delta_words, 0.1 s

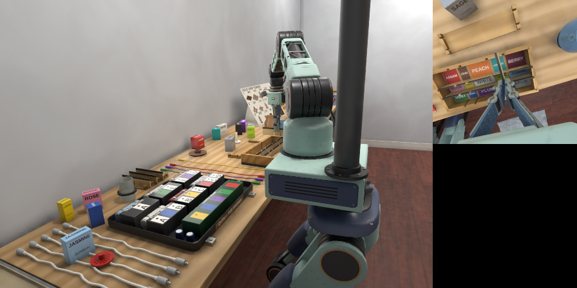R 283 350 1440, 0 100 0, 53 0 85, 3. Base. Camera 1235, -2 28 96, 100 7 0

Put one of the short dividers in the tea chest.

R right 13 down 15 away 6 tipaway 1 close 3 B500500500
